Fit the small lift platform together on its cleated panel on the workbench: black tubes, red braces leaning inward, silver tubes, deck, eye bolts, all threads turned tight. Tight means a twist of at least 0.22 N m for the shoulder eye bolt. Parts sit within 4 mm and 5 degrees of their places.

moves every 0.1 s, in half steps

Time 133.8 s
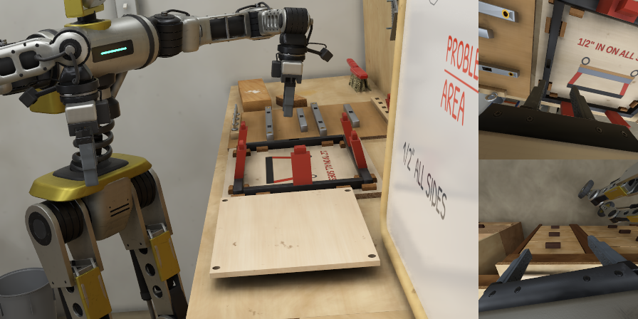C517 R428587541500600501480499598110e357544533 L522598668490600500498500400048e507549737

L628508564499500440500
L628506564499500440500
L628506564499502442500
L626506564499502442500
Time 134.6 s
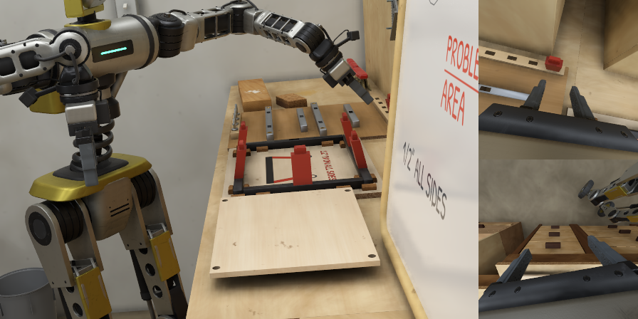C517 R428587541500600501480499598110e357544533 L573600693564577500499501400048e494546750

L553510522499500478500
L529510511501500490500
L512506501500500496500
hold
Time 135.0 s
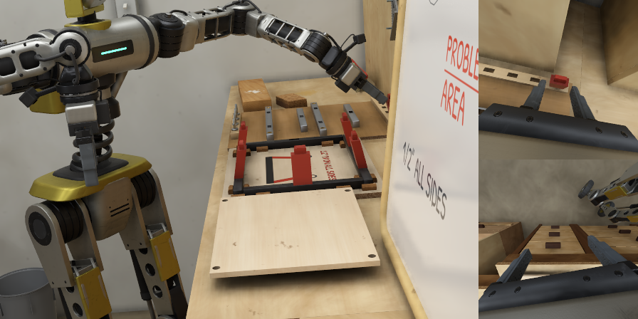C517 R428587541500600501480499598110e357544533 L583601697574567499499501400048e495546749

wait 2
L500500500
hold
L506506499
L512514501500502498500
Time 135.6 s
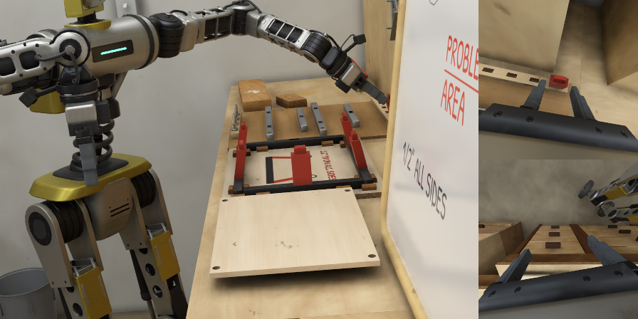C517 R428587541500600501480499598110e357544533 L583602697574567499498500400048e495547749

L520520500
L524524501
L524524499
L520518500
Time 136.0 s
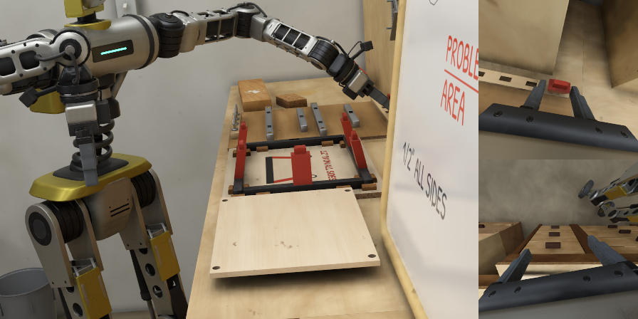C517 R428587541500600501480499598110e357544533 L588607697575567498498500400048e498549747

L514512500
L508506499
hold
L500500500
